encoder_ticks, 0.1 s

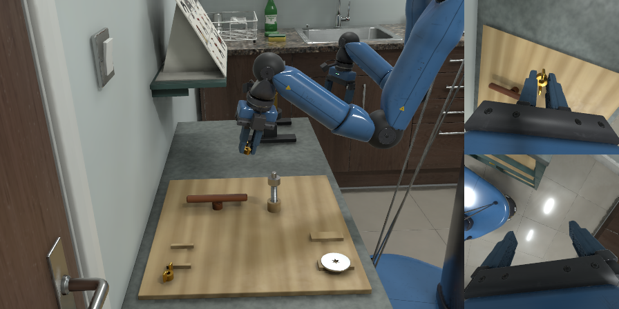R joints 46 -10 126 7 -111 90, 307 -412 851, 15 1 -99, 72 -69 10, 94. L joints 6 14 112 6 -111 105, 539 244 924, 26 -7 -96, -92 -32 -23, 19. Torso joints 661. Base. Camera 340 1360 1408, 19 -89 -40, -98 -19 -4
2571,1940,3486,2131,784,3077,94,2120,2208,3322,2118,785,3239,19,661,0,0,2048

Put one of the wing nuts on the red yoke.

2571,1940,3486,2132,784,3077,94,2041,2221,3327,2111,787,3334,11,661,0,0,2048
